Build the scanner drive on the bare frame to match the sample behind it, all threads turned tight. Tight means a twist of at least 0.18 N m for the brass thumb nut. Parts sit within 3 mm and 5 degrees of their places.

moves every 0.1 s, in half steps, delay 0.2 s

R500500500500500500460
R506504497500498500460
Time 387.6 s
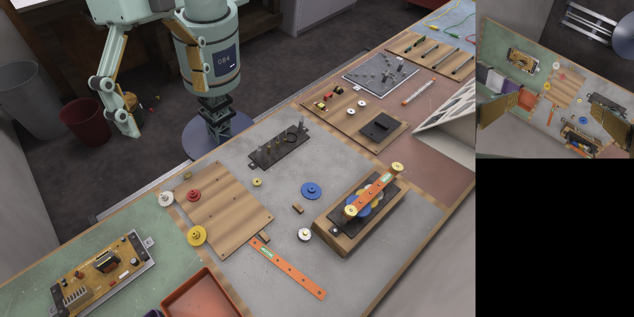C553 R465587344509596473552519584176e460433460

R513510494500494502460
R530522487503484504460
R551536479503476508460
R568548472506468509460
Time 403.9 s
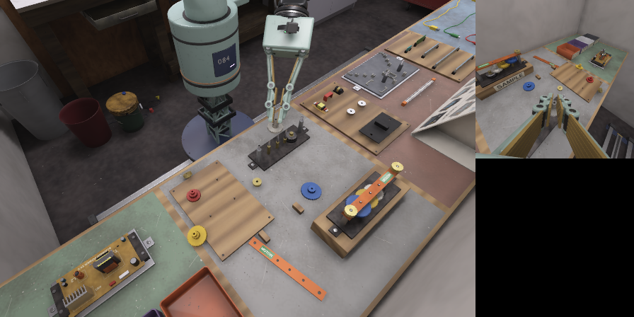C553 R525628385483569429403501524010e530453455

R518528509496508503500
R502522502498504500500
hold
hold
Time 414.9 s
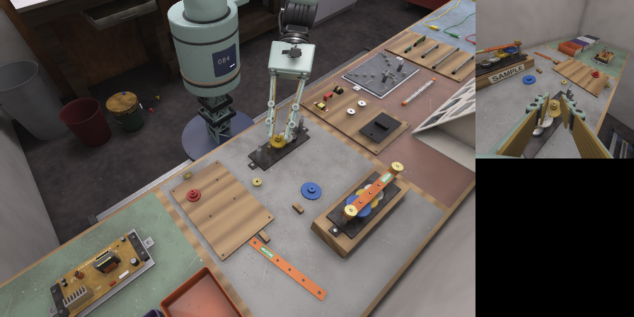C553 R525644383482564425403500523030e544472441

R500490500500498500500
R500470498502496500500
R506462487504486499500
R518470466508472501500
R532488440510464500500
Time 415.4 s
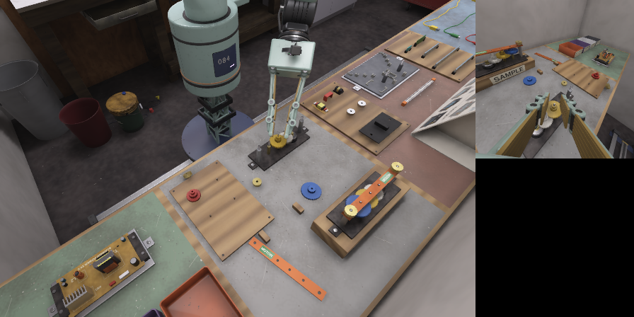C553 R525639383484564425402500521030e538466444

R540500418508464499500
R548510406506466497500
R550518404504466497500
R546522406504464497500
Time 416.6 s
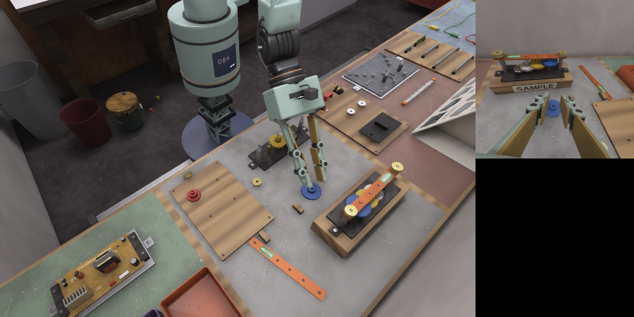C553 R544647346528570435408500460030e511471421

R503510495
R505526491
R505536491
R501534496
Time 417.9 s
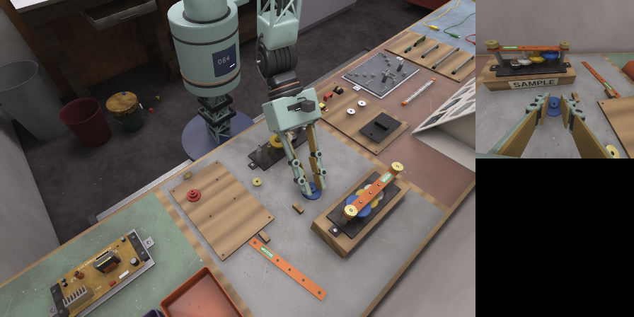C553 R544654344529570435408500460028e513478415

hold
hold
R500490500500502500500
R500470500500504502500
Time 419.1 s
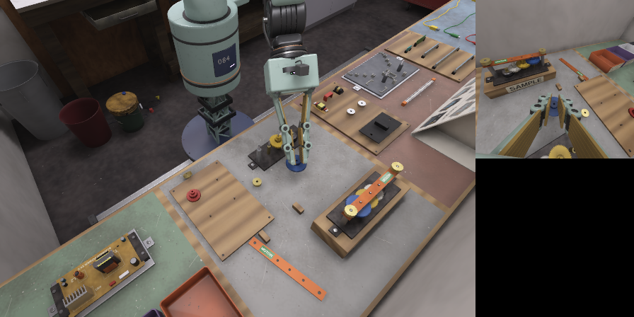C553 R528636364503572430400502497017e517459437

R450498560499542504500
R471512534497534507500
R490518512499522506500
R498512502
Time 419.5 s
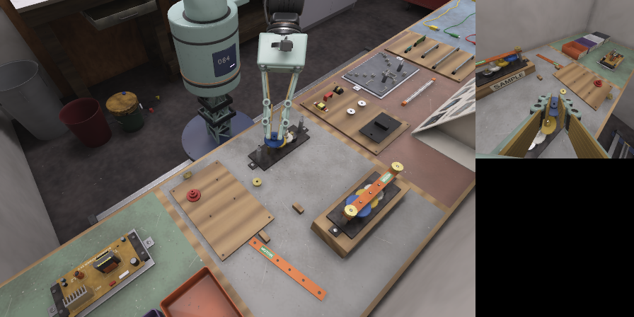C553 R518634376486571431402502522017e525458444

hold
hold
hold
R500506500
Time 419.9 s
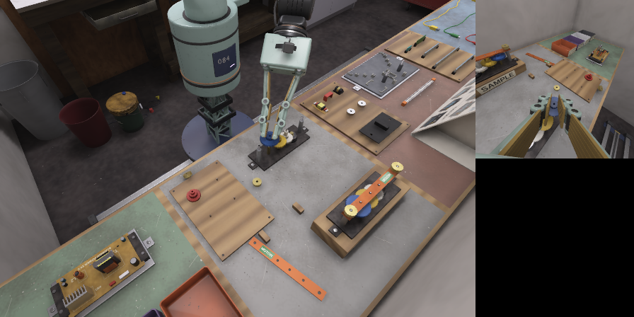C553 R518636377480570432404500528017e528460444

R500514500
R500522500
R500526500
R500524498
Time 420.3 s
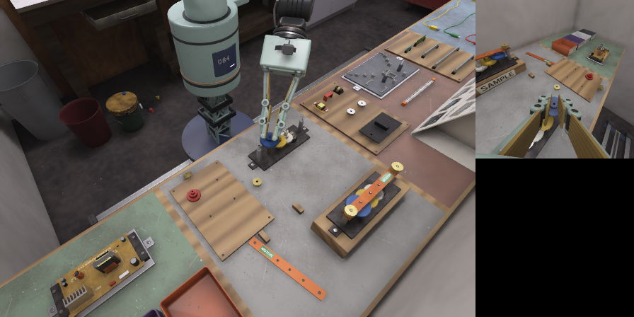C553 R518639377480570432404500528017e530462441

R500520500
R500512500
hold
hold
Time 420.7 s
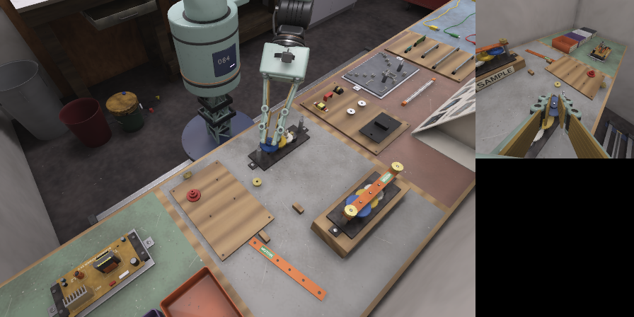C553 R518643377480570431404500528017e533466438

R500502500500500500516
hold
hold
hold
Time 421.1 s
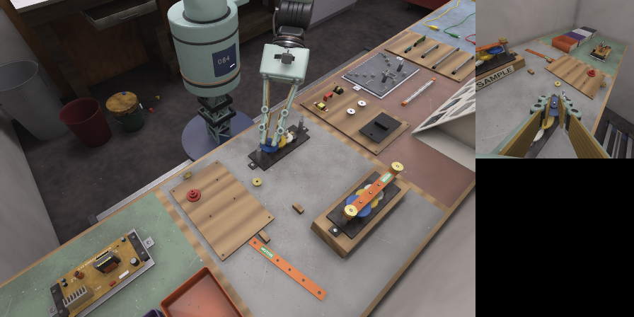C553 R518644377480570432404500528021e533466438

R500498498
R500478498
R502460500504496497500
R502462498511482494500
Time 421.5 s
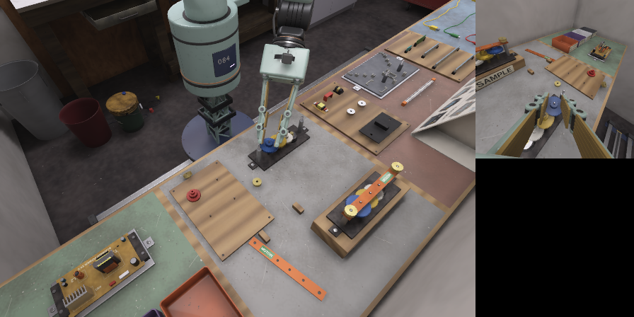C553 R518642377479570431404500528033e531465439

R500476488519470493500
R502484475523462492500
R504486465523460490500
R503490451521462490500
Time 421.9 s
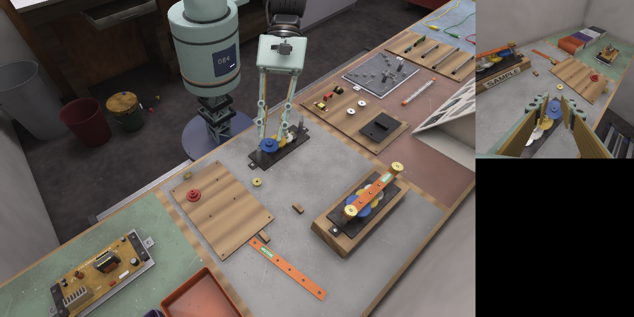C553 R518636374494578437401501510033e514453443

R502496443517466493500
R501500437515470495500
R502506418514474501500
R503512400514476508500
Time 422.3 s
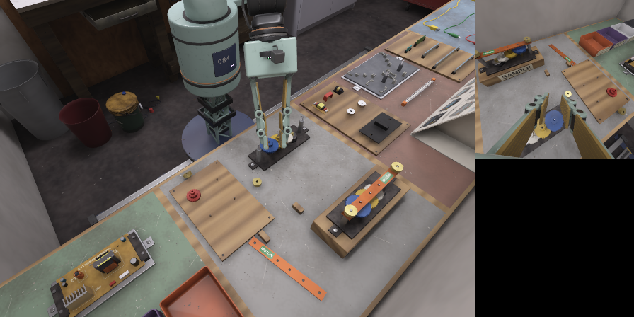C553 R519634364510585448401505488033e497450439

R505516393514476512500
R504516394515474518500
R503516392516472520500
R505518393515470518500
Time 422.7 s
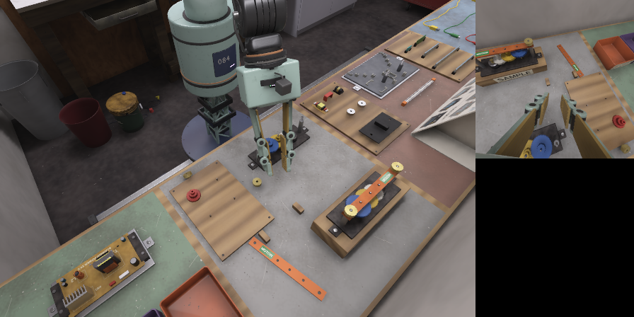C553 R520637343512591461405500470033e493458428

R503518392513474514500
R507520393510476510500
R507524393510476508500
R504526398510476508500
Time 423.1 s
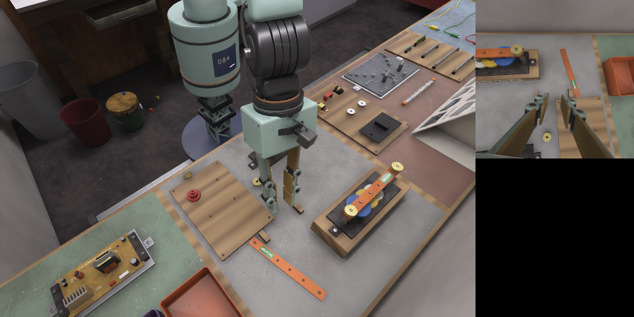C553 R521641316506597478415494448033e494473413

R505530412512472510500
R505532426516468509500
R505530446516472507500
R503526473513478506500
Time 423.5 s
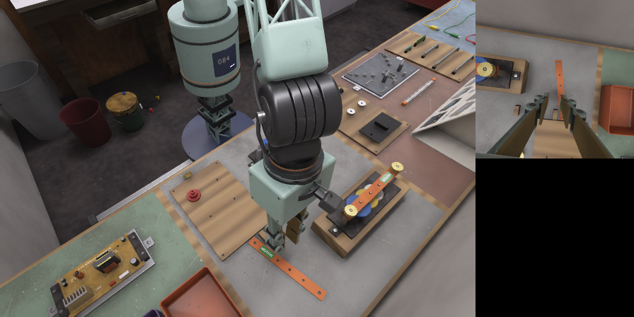C553 R522647297502600493429497430033e496495397

R503516493507488503500
R504506499500496500500
hold
hold
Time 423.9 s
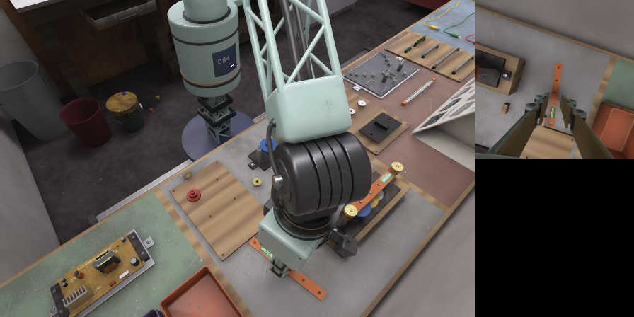C553 R522650293500600501437501422033e497505391

R500504500
R500518500
R500534498
R502536498
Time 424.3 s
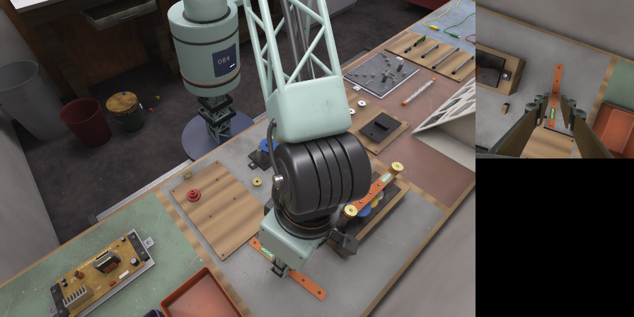C553 R522651293500600500437500423033e497505391

R502526500
R500514502
hold
R500506500
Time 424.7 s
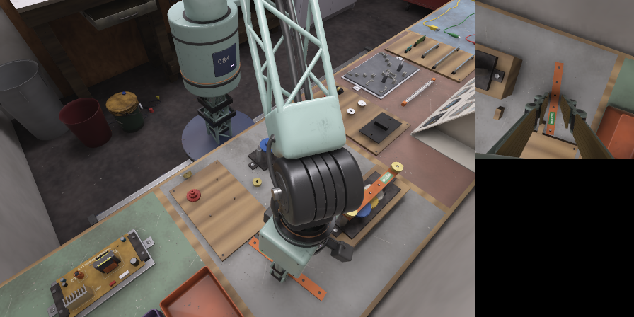C553 R522657293500600500437500423033e498509389

hold
R500506500500500500490
R500506500500500500490
R500506500500500500490
R500506500500500500490
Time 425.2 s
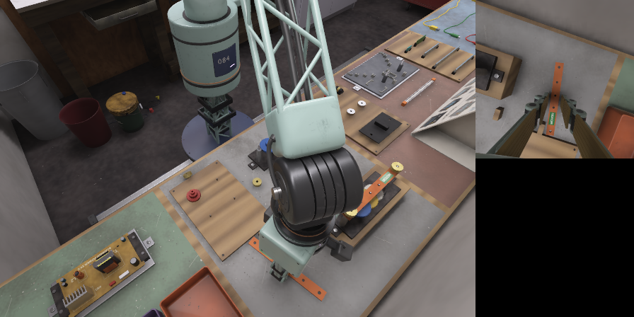C553 R522657293500600500437500423025e498509389

R500504500500500500490
R500504500500500500490
R500504500500500500490
R500504500500500500490
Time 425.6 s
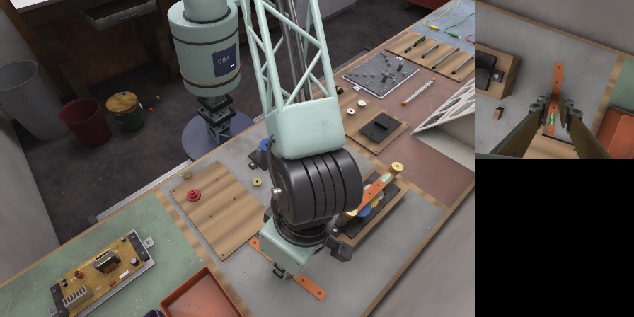C553 R522657293500600500437500423021e498509389

R500502500
R500484500
R501464504500506500500
R501454518500530500500
R500460536500550500500
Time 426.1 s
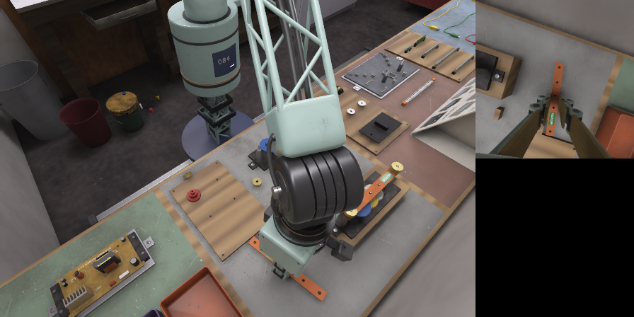C553 R522652294500600500433500426021e498506390

R503466564502556502500
R505466586502554502500
R505470597502546502500
R504474601504540499500
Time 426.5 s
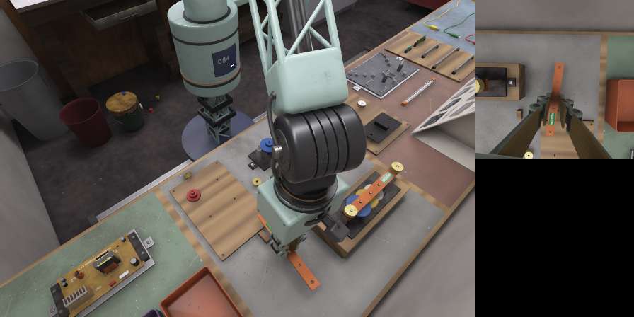C553 R523646306500600498411499455021e498491399

R504478603506540499500
R504480603506542501500
R504480603506546501500
R504480603506550501500
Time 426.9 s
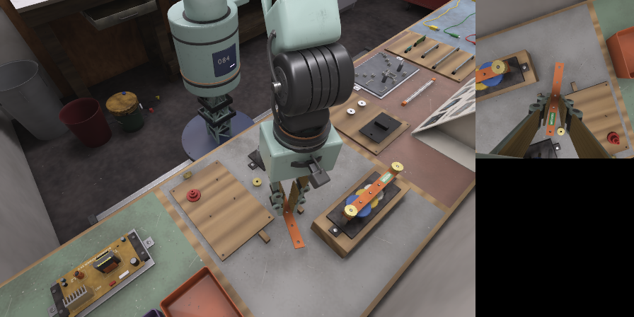C553 R524641329500600498401500486021e499475412

R504480603504550499500
R506482603504550499500
R504482603506542501500
R504484601506534501500
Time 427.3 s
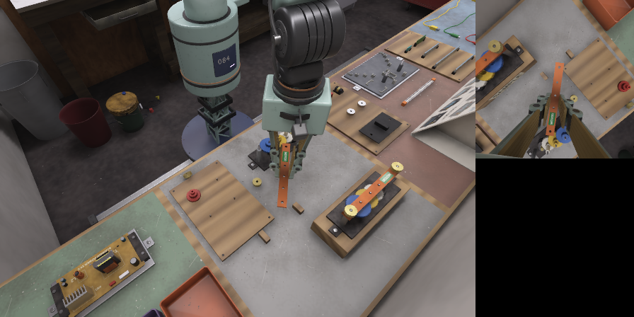C553 R525637351500600497403501525021e499462425

R506486603506536501500
R506490601504542499500
R505498584504548499500
R501506565506552501500
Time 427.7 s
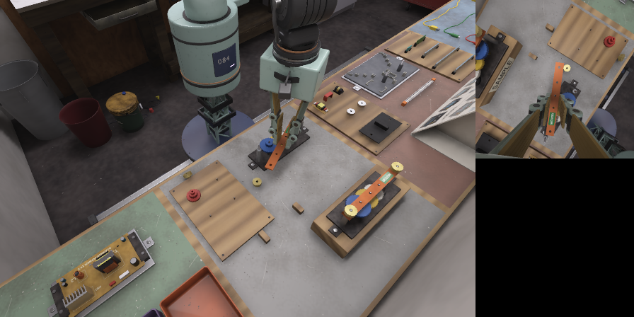C553 R526634374500600497415501552021e500452438

R500514536506542501500
R502518514504526499500
R502512502502512500500
R500504498
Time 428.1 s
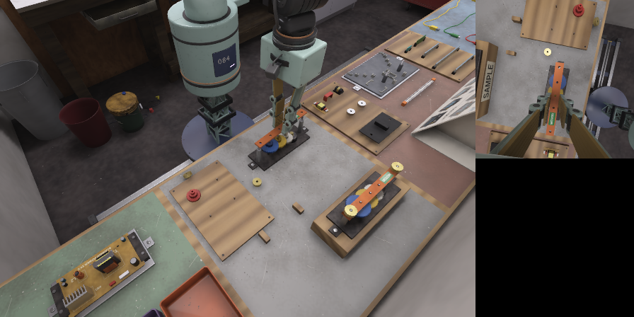C553 R526637384500600500436500577021e502451440

hold
hold
R500504500
R500510500
